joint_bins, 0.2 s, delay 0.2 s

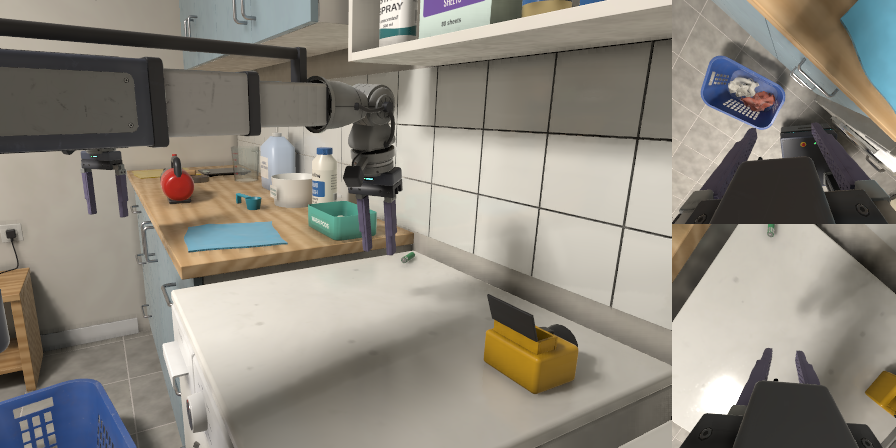R joints 33 94 90 4 -79 -20, 588 -496 109, 19 -5 -98, -23 -97 0, 34. L joints 0 98 129 0 -90 0, 678 169 104, 0 0 -100, 0 -100 0, 80. Torso joints 703. Camera -163 -659 339, 92 30 -24, 31 -95 0

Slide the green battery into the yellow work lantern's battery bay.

128 128 128 128 128 128 107 128 128 128 128 128 128 255 112
